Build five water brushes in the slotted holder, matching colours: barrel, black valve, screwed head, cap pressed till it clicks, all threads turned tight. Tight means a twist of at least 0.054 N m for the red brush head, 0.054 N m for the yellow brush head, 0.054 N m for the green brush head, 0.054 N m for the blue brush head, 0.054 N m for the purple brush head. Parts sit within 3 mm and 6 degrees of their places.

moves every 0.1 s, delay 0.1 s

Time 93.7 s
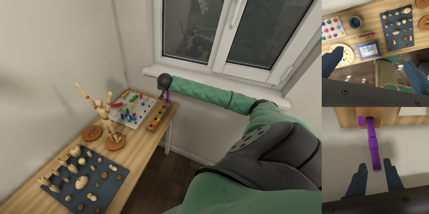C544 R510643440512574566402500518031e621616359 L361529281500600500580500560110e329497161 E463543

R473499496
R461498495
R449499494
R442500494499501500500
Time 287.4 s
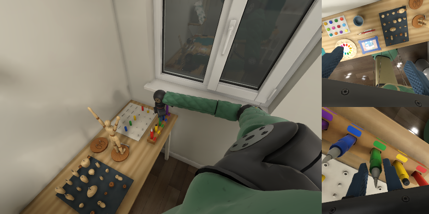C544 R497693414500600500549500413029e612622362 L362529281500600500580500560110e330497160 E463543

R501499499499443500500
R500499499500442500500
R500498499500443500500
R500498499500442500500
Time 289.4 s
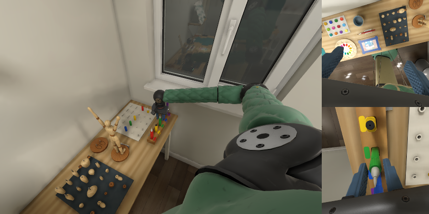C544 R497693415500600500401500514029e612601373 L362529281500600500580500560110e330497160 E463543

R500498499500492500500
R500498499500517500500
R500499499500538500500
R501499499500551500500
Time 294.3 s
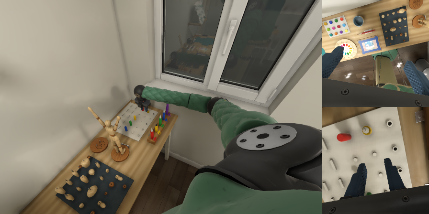C544 R466696445504598517593503464033e576624377 L362529280500600500580500560110e331497160 E463543

R517506533502482496500
R512503520501489498500
R506500509501495499500
hold
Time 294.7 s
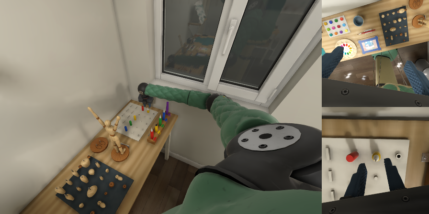C544 R471698455504598520598500482033e576621378 L362529281500600500580500560110e330497160 E463543

hold
hold
R501505500
R501514500
R501526500
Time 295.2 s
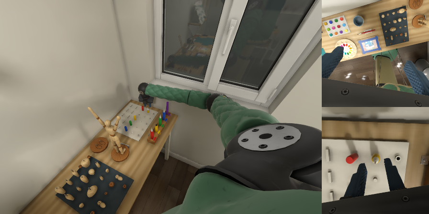C544 R471700456504598520598500482033e575623378 L362529281500600500580500560110e330497160 E463543

R501533500
R500531499e483511496
R500520498
R501509499
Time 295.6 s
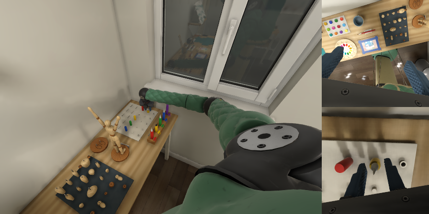C544 R471712456504598520598500482033e572626376 L362529281500600500580500560110e330497160 E463543

R501505498
hold
hold
R501498500500500500468
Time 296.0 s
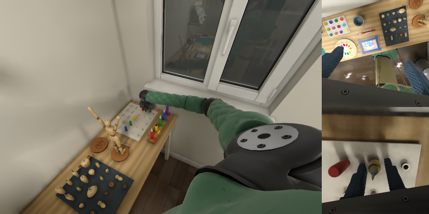C544 R471715455504598520598500482033e571627376 L362529280500600500580500560110e330497160 E463543

hold
hold
R500499499
hold
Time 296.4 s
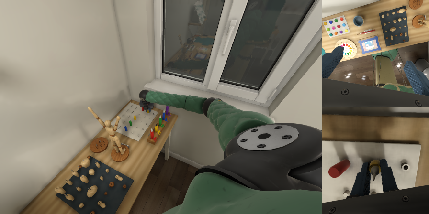C544 R471714456504598520598499482019e571627376 L362529281500600500580500560110e330497160 E463543

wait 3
R501493499
R501487498500499501500
R503477492499494500500
R506472483498486499500
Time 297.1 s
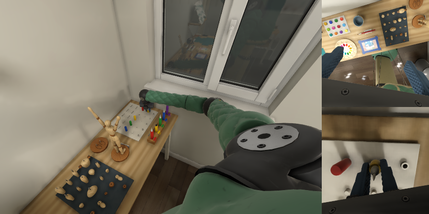C544 R471711455503598520599500483019e574625376 L362529281500600500580500560110e330497160 E463543

R512470469497472499500
R517473456495459499500e538479501
R519475449495453499500e541475500
R519474447495451499500
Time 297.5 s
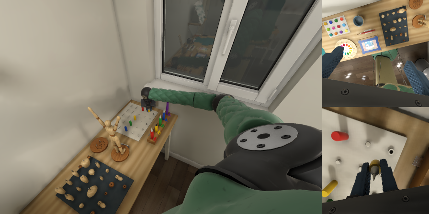C544 R476700441497599516596498527019e591616376 L362529280500600500580500560110e330497160 E463543

R518475447496451501500
R518474447497450502500
R518475447499450503500
R518475447500451503500
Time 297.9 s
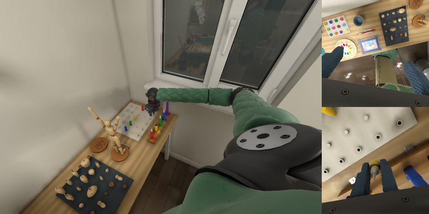C544 R483690420488599507556501583019e608605374 L362529281500600500580500560110e330497160 E463543

R516477452501457504500
R514479458501462504500
R510485471501473503500
R506491482500484502500
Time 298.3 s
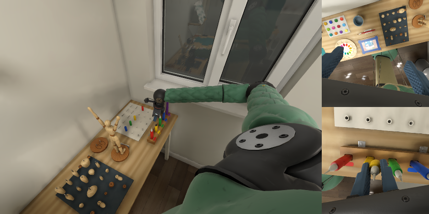C544 R489682403481598500502500600019e619596371 L362529281500600500580500560110e330497160 E463543

R503496491500492501500
hold
hold
hold
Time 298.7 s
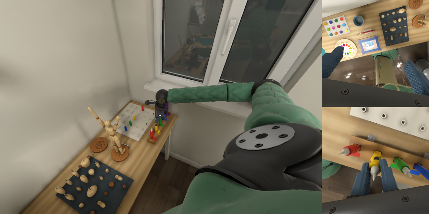C544 R490681399479598498492500600019e620595370 L361529281500600500580500560110e330497161 E463543

R500505499e494503503
R499513499
R499517500
R499517499
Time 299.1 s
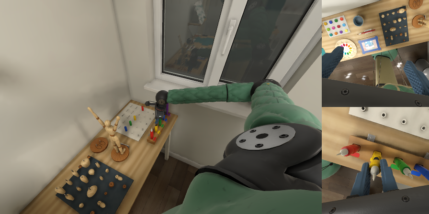C544 R490684400479598498492500600019e619596371 L362529281500600500580500560110e330497160 E463543

R500513499
R500509499
R501503500
R500501499
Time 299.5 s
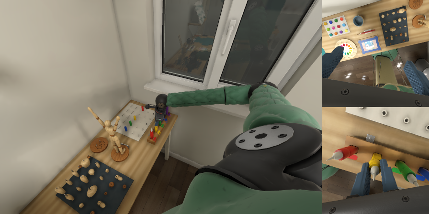C544 R490690400480598498492500600019e618598370 L362529281500600500580500560110e330497160 E463543

hold
R500499499
hold
hold
R500500499
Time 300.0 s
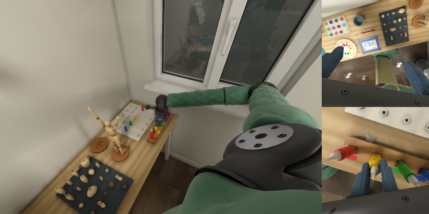C544 R490690400479598498492500600019e618599370 L362529281500600500580500560110e330497160 E463543

R500502499
R501503499
R501503499
hold
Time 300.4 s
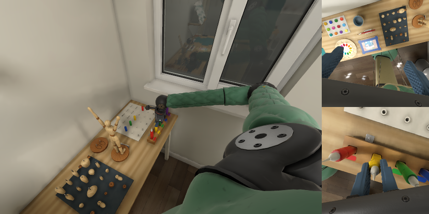C544 R490692400479598498492500600019e618599370 L362529281500600500580500560110e330497160 E463543

R500500498
hold
hold
R500500499500500500513
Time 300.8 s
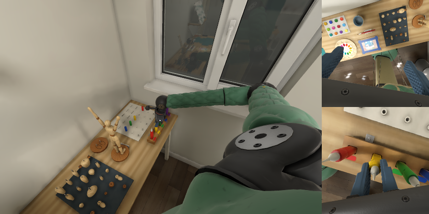C544 R490692400479598499492500600019e618599370 L361529281500600500580500560110e330497161 E463543

hold
hold
hold
R500498499500499500500
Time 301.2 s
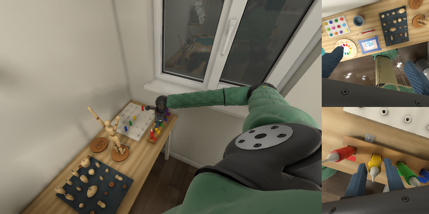C544 R490692400479598499492500600032e618599370 L361529281500600500580500560110e330497160 E463543

R501498498501494500500
R501498498503487499500
R500498499505474498500
R500498499507461497500
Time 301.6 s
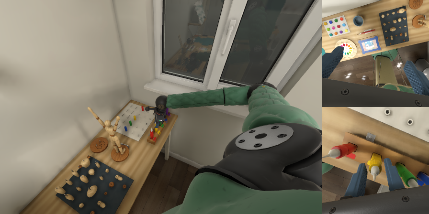C544 R490692400481598498472496596032e617599371 L362529281500600500580500560110e330497160 E463543

R500499499509453497500
R500499499509449497500
R500498499508446496500e487497510
R501498499507447496500
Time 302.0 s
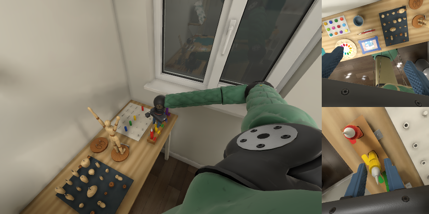C544 R490692400487599499417490554032e614598373 L362529281500600500580500560110e330497160 E463543

R501498499507447496500
R501499499506446496500
R500498499505447496500
R500498499504446496500
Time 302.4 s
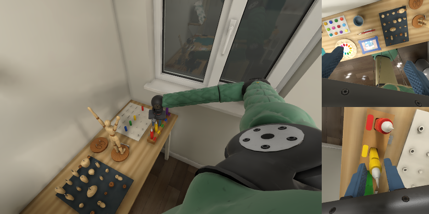C544 R490692400493600500402493482032e611596376 L362529281500600500580500560110e330497160 E463543

R501498499503448496500
R501498499502454496500e486496509
R500498499501465497500
R500498499500480498485
